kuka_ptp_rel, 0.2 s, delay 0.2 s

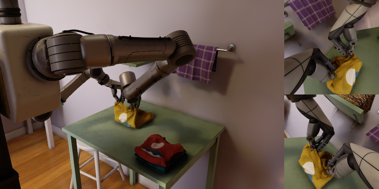R joints 83 41 -118 112 8 -49 116, 601 -15 130, 11 9 -99, 91 40 14, 0, tips 17 40 135, 25 54 136, 7 57 135, -11 51 131. L joints 18 8 -4 107 -157 80 170, 602 78 129, 9 -9 -99, -89 45 -12, 0, tips 18 -45 135, 27 -55 136, 6 -56 136, -11 -51 131. Torso joints 777. Base. Camera -284 -814 662, 72 59 -36, 64 -77 0

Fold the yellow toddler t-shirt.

R: PTP_REL {A1 -0.24, A2 -0.78, A3 -0.27, A4 -3.46, A5 -1.56, A6 1.70, A7 0.69}
L: PTP_REL {A1 1.37, A2 -0.08, A3 0.27, A4 -3.41, A5 0.05, A6 -3.09, A7 -1.37}
SET_torso({t1 -1.0})
